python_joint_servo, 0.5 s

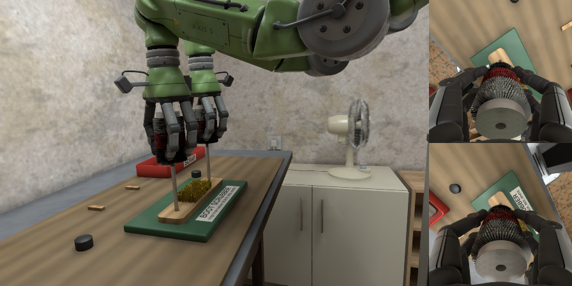R joints -23 -26 73 66 119 149 -3, 419 -54 162, -1 0 -100, -83 56 1, 40, tips 19 -28 146, 18 28 146, -18 28 146, -18 -28 146. L joints -12 -37 82 65 124 142 -78, 418 126 161, 0 0 -100, 83 -56 0, 40, tips 19 28 146, 18 -28 146, -18 -28 146, -18 28 146. Torso joints 843. Base. Camera 151 604 267, 34 -92 -18, -94 -34 -6
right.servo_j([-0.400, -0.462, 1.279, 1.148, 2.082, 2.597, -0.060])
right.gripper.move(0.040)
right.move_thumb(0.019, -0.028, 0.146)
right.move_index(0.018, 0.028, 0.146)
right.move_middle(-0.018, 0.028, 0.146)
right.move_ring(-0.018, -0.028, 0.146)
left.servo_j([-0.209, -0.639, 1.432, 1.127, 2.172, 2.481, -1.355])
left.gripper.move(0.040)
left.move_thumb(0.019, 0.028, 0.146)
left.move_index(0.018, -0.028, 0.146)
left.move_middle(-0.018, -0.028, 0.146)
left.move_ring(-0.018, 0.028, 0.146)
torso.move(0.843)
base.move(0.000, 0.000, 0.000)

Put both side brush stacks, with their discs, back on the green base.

right.servo_j([-0.403, -0.450, 1.242, 1.155, 2.114, 2.558, -0.079])
right.gripper.move(0.025)
right.move_thumb(0.018, -0.007, 0.138)
right.move_index(0.019, -0.003, 0.134)
right.move_middle(-0.016, -0.001, 0.135)
right.move_ring(-0.016, 0.000, 0.136)
left.servo_j([-0.207, -0.623, 1.385, 1.145, 2.192, 2.457, -1.294])
left.gripper.move(0.025)
left.move_thumb(0.019, 0.006, 0.138)
left.move_index(0.019, 0.003, 0.135)
left.move_middle(-0.017, 0.002, 0.135)
left.move_ring(-0.017, -0.003, 0.134)
